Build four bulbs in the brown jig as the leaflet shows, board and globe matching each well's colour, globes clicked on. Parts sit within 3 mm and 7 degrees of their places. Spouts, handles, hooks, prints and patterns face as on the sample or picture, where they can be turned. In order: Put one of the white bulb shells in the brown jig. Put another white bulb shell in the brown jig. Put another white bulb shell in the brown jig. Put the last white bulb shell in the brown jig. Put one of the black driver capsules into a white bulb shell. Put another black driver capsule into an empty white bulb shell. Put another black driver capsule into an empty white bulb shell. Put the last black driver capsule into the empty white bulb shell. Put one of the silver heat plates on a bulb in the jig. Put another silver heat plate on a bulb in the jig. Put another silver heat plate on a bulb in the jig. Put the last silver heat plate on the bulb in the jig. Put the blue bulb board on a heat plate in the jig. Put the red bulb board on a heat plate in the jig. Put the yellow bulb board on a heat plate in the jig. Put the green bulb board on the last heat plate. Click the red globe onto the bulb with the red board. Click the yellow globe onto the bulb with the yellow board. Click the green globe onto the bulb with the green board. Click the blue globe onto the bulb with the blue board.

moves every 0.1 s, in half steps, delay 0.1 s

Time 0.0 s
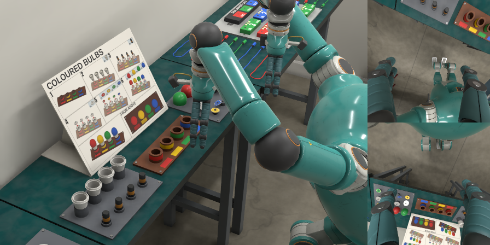C534 R564718630500600501484501401126t500425646i512574647m488574647e568684700 L511707557500600500516500599126t500575645i512426647m488426647e548685502

hold
R502494499e487506496 L502494499
R502480499e468510490 L502480499e507478501
R502464499e461504484 L502462499e510462502
R502452499501500502500e465494480 L503450501501500502500e507454505
R501450502e474486480 L501448502e505456506
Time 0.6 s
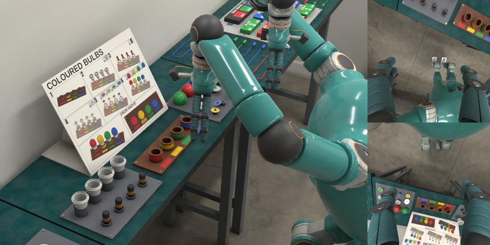C534 R564712630500600501484501401126t500425646i512574647m488574647e562685698 L512701557499600500516500599126t500575645i512426647m488426647e549681502

R500452500e481482485 L500452500e504458507
R498458501e490476489 L499460498e505460504
R498464501e498472496 L497466499e504462503
R498474501499500498500e504470503 L498474501e503464501
Re503480505 L496490502499500498500e502476499
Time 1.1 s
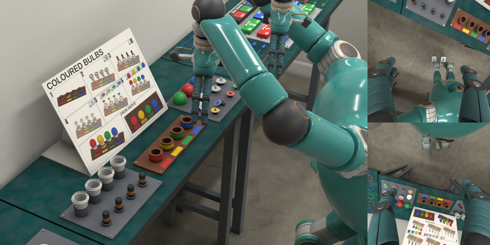C534 R564700630499600501484501401126t500425646i512574647m488574647e558679695 L512689557499600501516499599126t500575645i512426647m488426647e550670504

Le499492498
R497502499
hold
hold
hold
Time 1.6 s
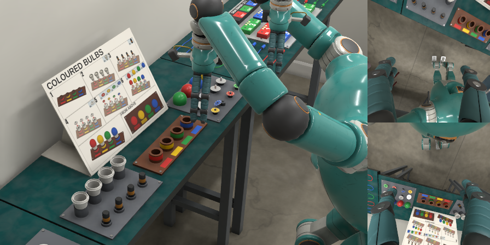C534 R564700630500600501484501401126t500425646i512574647m488574647e559677695 L511689557500600500516500599126t500575645i512426647m488426647e550667503

B501503496
B503509490
B506515482
R498500496 B508521474
B510527467
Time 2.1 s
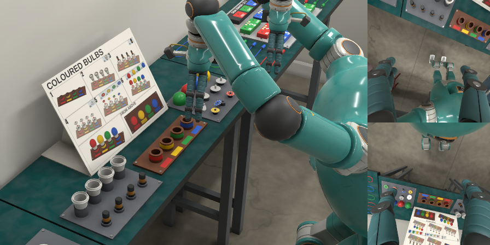C534 R563700629500600501480501402126t500425646i512574647m488574647e560677694 L508689558500600500520500598126t500575645i512426647m488426647e546667503

B512531463
B513533460
B514534459
B513533459
B513532460
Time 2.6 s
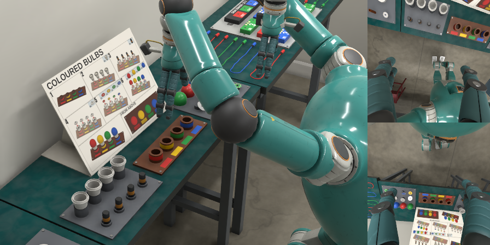C534 R558700623500600501466501406126t500425646i512574647m488574647e565677689 L493689560500600500534500594126t500575645i512426647m488426647e524667501

B512529464
B510525469
B507520476
B505514483
B503507491
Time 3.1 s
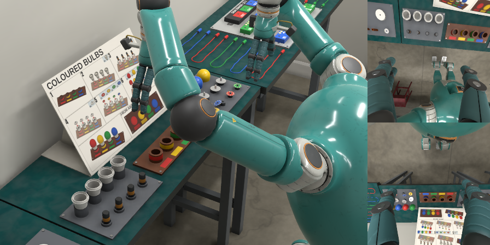C534 R554700619500600501455501411126t500425646i512574647m488574647e568677683 L482689564500600500544500590126t500575645i512426647m488426647e504667502

hold
hold
hold
hold
hold
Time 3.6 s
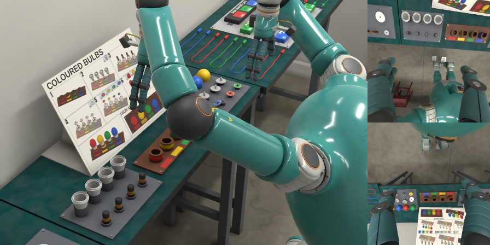C534 R554700619500600501454501411126t500425646i512574647m488574647e569677683 L481689565500600500545500589126t500575645i512426647m488426647e502667502

hold
hold
R497504520500496500500t500504500i500496500m500496500e514504513 L489514510500492500500t500496500i500504500m500504500
R491510540500488500500t500512500i500488500m500488500e531510529 L479528520500482500500t500488500i500512500m500512500
R486516565500480500500e550516546 L473538530500472500500t500488500i500512500m500512500
R485520584500472500500t500510499i500490499m500490499e562520551 L470544533500466500500t500490500i500511500m500511500
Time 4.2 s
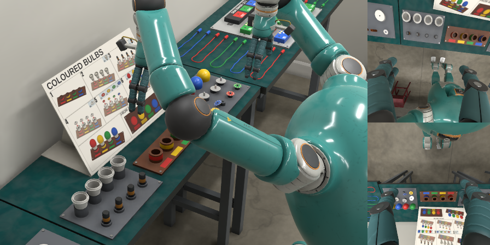C534 R553701623500600501458501409121t500430646i512568647m488568647e572678686 L479692567500600500540500592122t500570646i512431647m488431647e501667504

R485522593501468502500t500507499i500490499m500490499e570520550 L472544532500464500500t500493500i500511500m500511500
R484524591501464502500t500506500i500489500m500489500e567522542 L472544528500464500500t500494500i500511500m500511500
R484522587501462502500t500506500i500488500m500488500e560520534 L474540524501464502500t500495500i500511500m500511500
R484522582502462499500t500506500i500487500m500487500e552518527 L476540523501462502500t500494500i500511500m500511500
R486522579502462499500t500507500i500488500m500488500e545520522 L478540523500462500500t500493500i500504500m500504500
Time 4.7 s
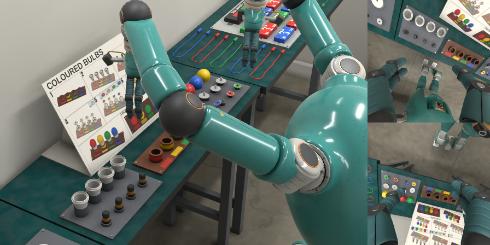C534 R548707647500600500487500401091t500443646i512551647m488551647e589684698 L471703575500600500507500600091t500557646i512449647m488449647e498669509

R487524576501464502500t500508500i500488500m500488500e539522518 L478540523500464500500t500492500i500504500m500504500
R486524574501464502500t500509500i500488500m500488500e539516516 L480538522500464500500t500491500i500504500m500504500
R485522573503462501500t500509500i500488500m500488500e539506511 L481538521500464500500t500499500i500503500m500503500
R486524570503462501500t500509500i500489500m500489500e538502508 L480540519500464500500t500485498i500515498m500515498
R486524570501462502500t500509500i500495500m500495500e532504506 L480540519500464500500t500498500i500501500m500501500
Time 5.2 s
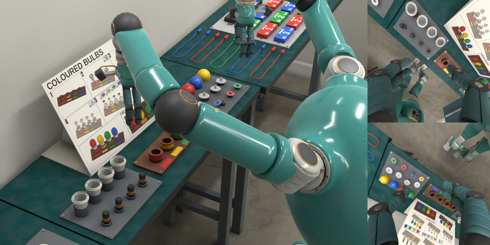C534 R544713667500600500521500402061t500455645i512533647m488533647e600688703 L465714581500600500473500596073t500547646i512457647m488457647e495671514

R487526572501462502500t500512500i500495500m500495500 L482540518500464500500t500498500
R485528573501462502500t500512500 L482540518501464502500t500503500
R487528572502462499500t500503499i500497499m500497499 L481542516501462502500
R488530573502464499500t500516495i500486496m500486496 L483546515500462500500
R486532574503464501500t500503500i500498500m500498500 L484548517500464500500
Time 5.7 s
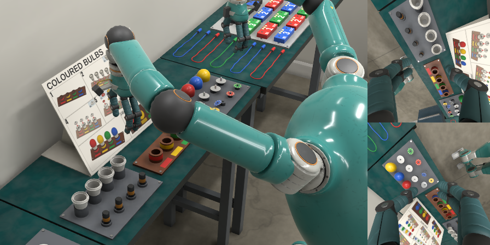C534 R540720687500600500553500415039t500469645i512525646m488525646e606692705 L460725586500600500441500581067t500543646i512458647m488458647e493674519

R485536577501462502500t500515497i500491498m500491498 L486552516500464500500
R485542580501462502500t500497502i500507502m500507502 L486556516500464500500
R485548580502464499500 L487562514500464500500
R485556580502464499500 L488568511500468500500e492516515
R485564577501466502500 L491570509500476500500
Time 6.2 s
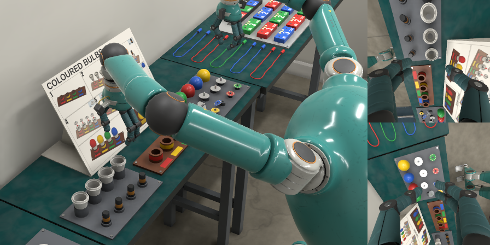C534 R536731708500600500578500438028t500477644i512522646m488522646e606697707 L456740590500600500417500556068t500543645i512458647m488458647e490679523

R490570564501476502500e500520504 L496556506500486500500
R492572547503488501500e497514504 L500538500
R495556525 L499518498
R497536508 L499506498
R500518500 L500500500
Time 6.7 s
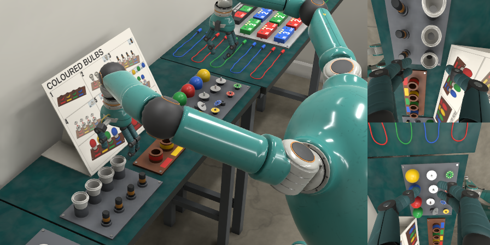C534 R533749722500600500588500453034t500474645i512525647m488525647e605702708 L454753592501600500411501546068t500543645i512458647m488458647e488683525

R500506500500500500500
hold
hold
hold
L499514503t500495500i500505500m500505500
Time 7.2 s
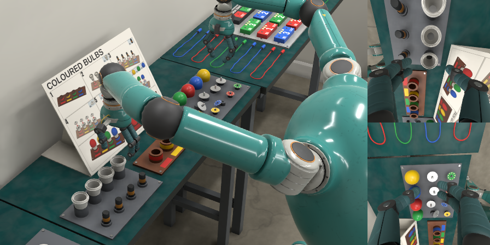C534 R533751723500600500588500453034t500474645i512525647m488525647e606703708 L454753592500600500411500546068t500543645i512458647m488458647e488683525

L497530504
L497544504500502500500t500495500i500505500m500505500
L499548503t500495500i500505500m500505500
L500540500t500495500i500505500m500505500
L500528500t500495500i500505500m500505500
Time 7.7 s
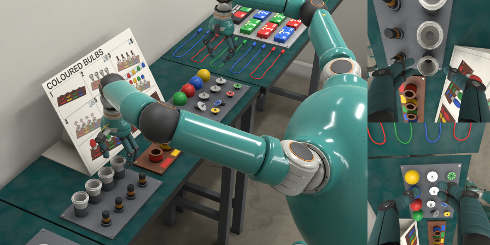C534 R533751723500600500588500453034t500474645i512525647m488525647e606703708 L454763592500600500412500547055t500537645i512464647m488464647e486687527

L500514500t500495500i500505500m500505500
Lt500495500i500506500m500506500
Lt500495500i500506500m500506500
Lt500495500i500506500m500506500
Lt500495500i500506500m500506500
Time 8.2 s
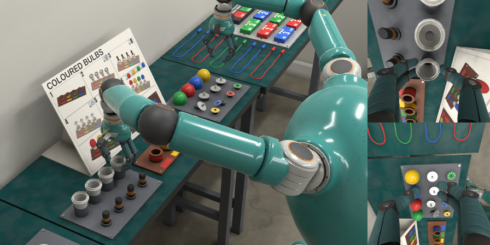C534 R533751723500600500588500453034t500474645i512525647m488525647e606703708 L454765592500600500412500547040t500529646i512472647m488472647e486688527

Lt500495500i500506500m500506500
Lt500499499i500502499m500502499
Lt500495498i500504498m500504498
L500498500t500490497i500506498m500507498
L500480500t500488497i500508498m500508498
L500458500m500508498
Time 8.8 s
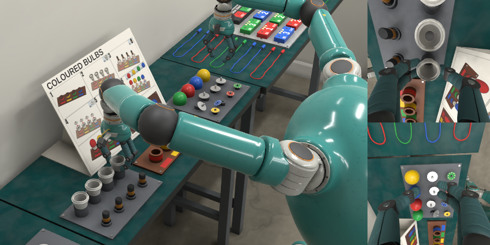C534 R533751723500600500588500453034t500474645i512525647m488525647e606703708 L454765592500600500412500547034t500527645i512476646m488475646e486688527

L500430500i500508498m500509498
L503414505
L522426529e517464520
L545452558
L560476577498500501500
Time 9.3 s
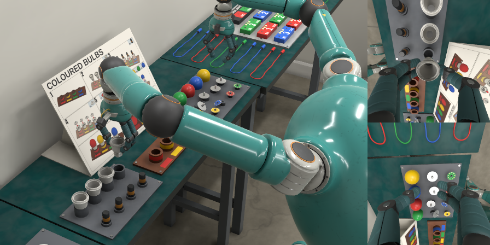C534 R533751722500600500588500453034t500474645i512525647m488525647e605703708 L457747596500600500412500547033t500526645i512476646m488475647e490680530

L567492583
L568500584
L568504584
L568506584e524498573
L568508584e529500575
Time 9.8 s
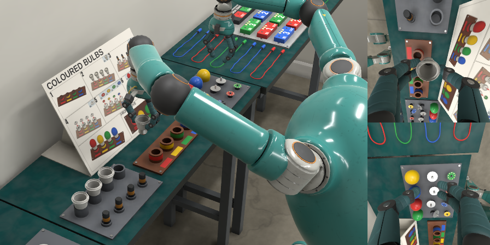C534 R533751723500600500588500453034t500474645i512525647m488525647e605703708 L475746619500600499412500547033t500526645i512476646m488475647e494679549

L568508584502500499500e532504576
L568512584
R500500500 L566512585
L567518583
L561522576
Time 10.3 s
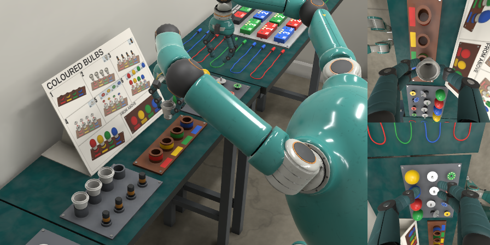C534 R533751722500600500588500453034t500474645i512525647m488525647e605703708 L491748640501600500412501547033t500526645i512476646m488475647e501681566

L552526568
L533526544
L516524519
L503516505
hold
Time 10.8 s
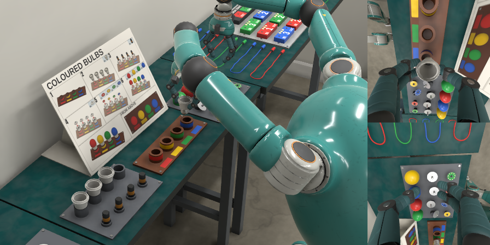C534 R533751723500600500588500453034t500474645i512525647m488525647e606703708 L503754655501600500412501547033t500526645i512476646m488475647e510688580

L500500500
hold
hold
hold
L505506497499500498500
L509512495
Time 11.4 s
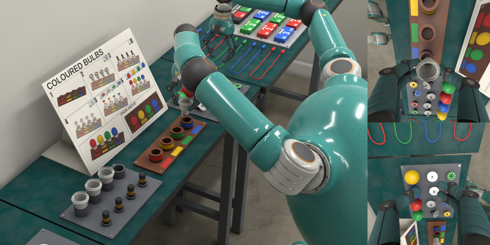C534 R533751723500600500588500453034t500474645i512525647m488525647e606703708 L503755655501600500412501547033t500526645i512476646m488475647e509688580

L509518495
L505522497
L502526499
L500526500
L500522500
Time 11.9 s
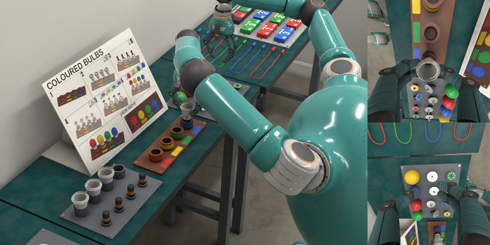C534 R533751723500600500588500453034t500474645i512525647m488525647e606703708 L504760654502600500412502547033t500526645i512476646m488475647e508690580

L500518500
hold
hold
hold
L500504500t500495499i500504499m500504499
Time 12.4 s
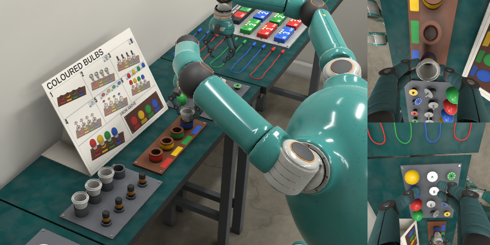C534 R533751723500600500588500453034t500474645i512525647m488525647e606703708 L504764654502600500412502547033t500526645i512476646m488475647e508692580

L500508500t500499500i500501500m500501500
Lt500501500i500498500m500498500
Lt500503500i500497500m500497500
Lt500504500i500496500m500496500
Lt500508500i500492500m500492500
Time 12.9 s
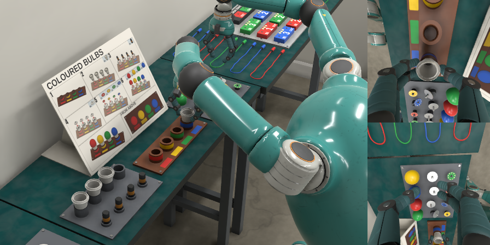C534 R533751723500600500588500453034t500474645i512525647m488525647e606703708 L504765654502600500412502547038t500529645i512473647m488473647e508692581

Lt500511500i500487500m500488500
hold
L500490500t500506500
L500478500
L500456500
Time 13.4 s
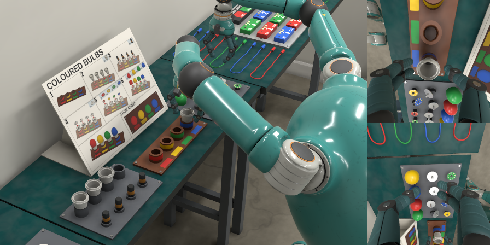C534 R533751723500600500588500453034t500474645i512525647m488525647e606703708 L504764654502600500412502547062t500540645i512461647m488461647e508692580

L500438500m500499500
L481440476
L454460440e468458442
L436478418
L431488414
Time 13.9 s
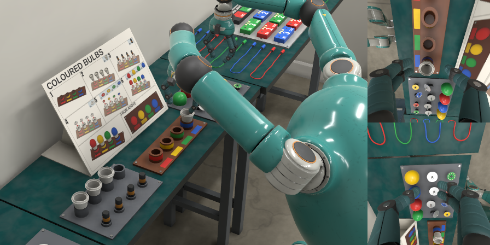C534 R533751723500600500588500453034t500474645i512525647m488525647e606703708 L498751646501600500412501547063t500541645i512460647m488460647e506684574

L431494414
L433496413
L433498413
L431498414
L431500414
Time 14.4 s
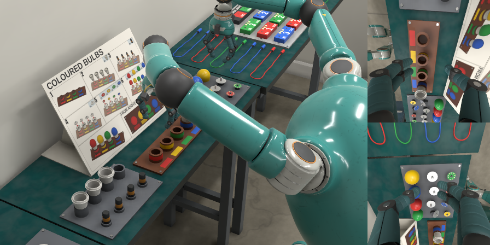C534 R533751723500600500588500453034t500474645i512525647m488525647e606703708 L480749622501600500412501547063t500541645i512460647m488460647e494680551

L431502414e482498426
L434504415499500503500
L434504415
L433508413
L431510414
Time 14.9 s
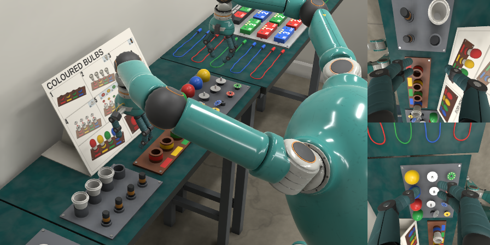C534 R533751723500600500588500453034t500474645i512525647m488525647e606703708 L462750598500600500412500547063t500541645i512460647m488460647e490680531

L434514419
L442518426
L459522447
L479522472e498506487
L491516491
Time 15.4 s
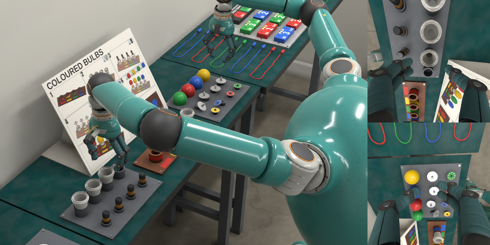C534 R533751722500600500588500453034t500474645i512525647m488525647e606703708 L447755580500600500412500547063t500541645i512460647m488460647e487685517

L497506499
hold
L500502500
hold
L500500500
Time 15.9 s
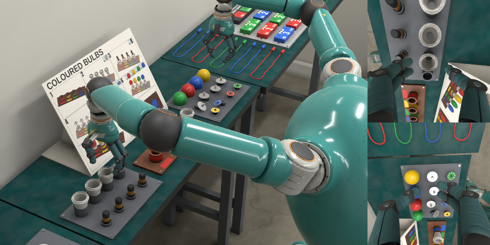C534 R533751723500600500588500453034t500474645i512525647m488525647e606703708 L447757579500600500412500547063t500541645i512460647m488460647e487685517

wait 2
L500510500t500495500i500505500m500505500
L500522500
L500532500t500495500i500505500m500505500
L500536500t500495500i500505500m500505500
L500530500t500495500i500505500m500505500
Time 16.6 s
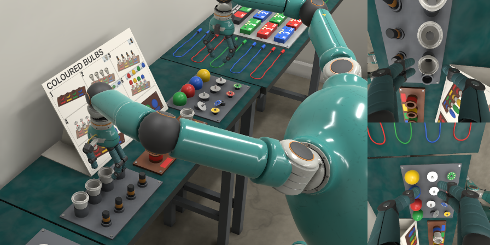C534 R533751723500600500588500453034t500474645i512525647m488525647e606703708 L447761579500600500412500547054t500536646i512465647m488465647e487687517

L500520500t500495500i500505500m500505500
L500510500t500495500i500505500m500505500
Lt500495500i500505500m500506500
Lt500495500i500505500m500506500
L500500500t500495500i500505500m500506500
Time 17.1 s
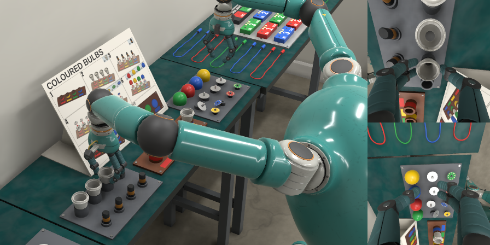C534 R533751723500600500588500453034t500474645i512525647m488525647e606703708 L447765579500600500412500547039t500529646i512472647m488473647e486689517

Lt500498500i500505500m500502500
Li500501500
L500496500t500495498i500503499m500505498
L500480500t500490497i500506498m500508498
L500458500t500487496i500508497m500510497
L498432501i500508498
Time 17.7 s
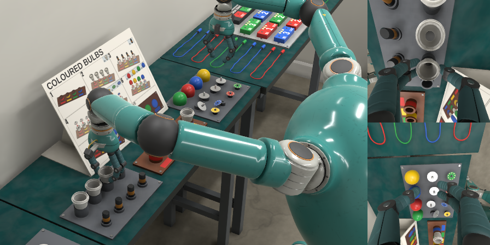C534 R533751723500600500588500453034t500474645i512525647m488525647e606703708 L447764579500600500412500547034t500526645i512475647m488475647e486688517

L503416505t500489497
L523426528e515464517
L546450555
L561476572
L568492580
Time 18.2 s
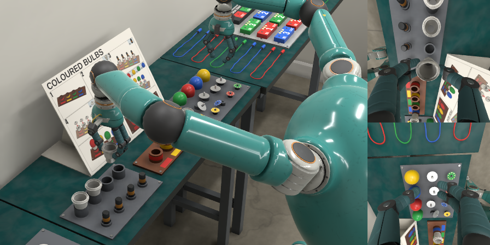C534 R533751722500600500588500453034t500474645i512525647m488525647e606703708 L451746585500600500412500547033t500526645i512475646m488475647e489681520

L569500582
L570502584e512486563
L570506584
L570508584
L570508581
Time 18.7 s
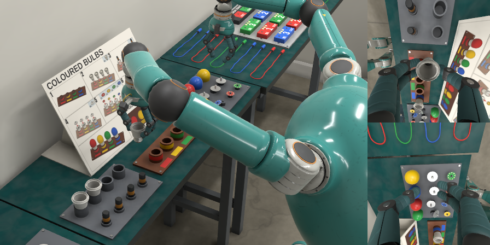C534 R533751723500600500588500453034t500474645i512525647m488525647e606703708 L472746610500600499412500547033t500526645i512475646m488475647e492677540

L569510582
L569514582
L568518580e530506577
L563522576
L555524564
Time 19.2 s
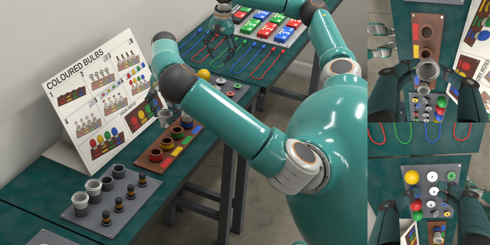C534 R533751723500600500588500453034t500474645i512525647m488525647e606703708 L488749630500600499412500547033t500526645i512475646m488475647e497679556

L534526541
L516524519
L503516505
L500506500
hold
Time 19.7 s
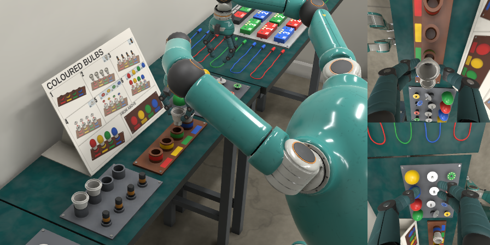C534 R533751723500600500588500453034t500474645i512525647m488525647e606703708 L497755640500600500412500547033t500526645i512475646m488475647e501682566

hold
hold
L498514501499500498500
L496528502498500496500
L496534502
L498530501
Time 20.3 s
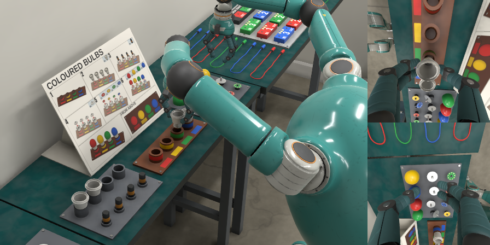C534 R533751723500600500588500453034t500474645i512525647m488525647e606703708 L496758640502600499412502547033t500526645i512475646m488475647e500684567

L502526499
L502520499
hold
L500504500
hold
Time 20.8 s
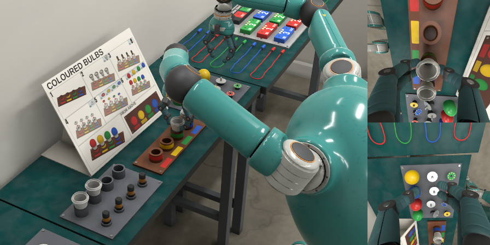C534 R533751723500600500588500453034t500474645i512525647m488525647e606703708 L496764640502600499412502547033t500526645i512475646m488475647e499687568

L500500500
Lt500492498i500506499m500507499
L500504500t500497500i500502500m500502500
L500506500t500501500i500499500m500499500
L500506500t500502500i500498500m500498500
Lt500503500i500497500m500497500
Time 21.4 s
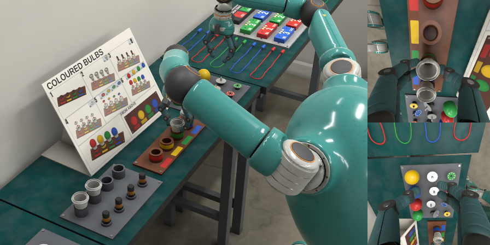C534 R533751723500600500588500453034t500474645i512525647m488525647e606703708 L496765640502600499412502547036t500527646i512474647m488474647e499687568

Lt500504500i500496500m500496500
Lt500512500i500488500m500488500
Lt500512500i500488500m500488500
hold
hold
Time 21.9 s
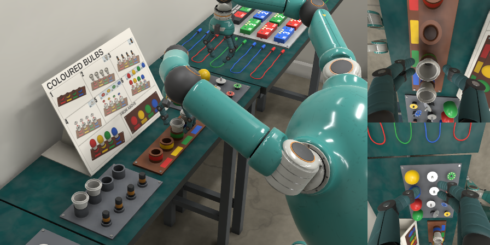C534 R533751723500600500588500453034t500474645i512525647m488525647e606703708 L496765640502600499412502547059t500539646i512463647m488463647e499688568

L500486500
L500472500
L500450500
L495436496
L474444466
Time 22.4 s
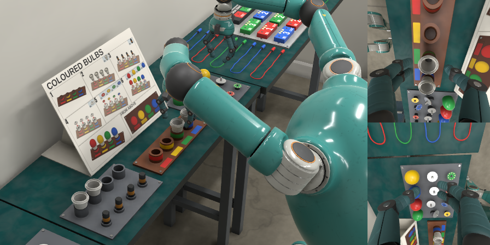C534 R533751723500600500588500453034t500474645i512525647m488525647e606703708 L496755640502600499412502547064t500541646i512460647m488460647e500683566

L448466434e477470438
L435480416
L434488415
L434496415
L434498415
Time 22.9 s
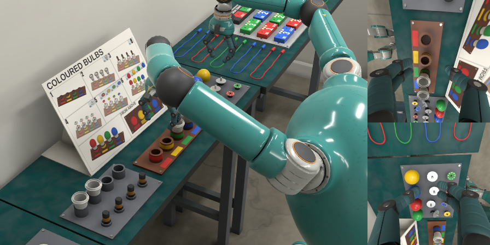C534 R533751722500600500588500453034t500474645i512525647m488525647e606703708 L482750621502600499412502547064t500541646i512460647m488460647e495679551

L433498413
L432498416501500502500
L432500416
L434502415e494502436
L434506415
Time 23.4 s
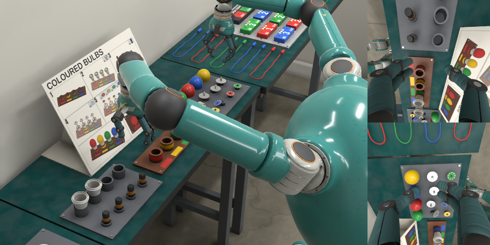C534 R533751723500600500588500453034t500474645i512525647m488525647e606703708 L464749597501600500412501547064t500541646i512460647m488460647e489680529

L435504416
L432508416
L433510417
L439514424499500503500
L447518431
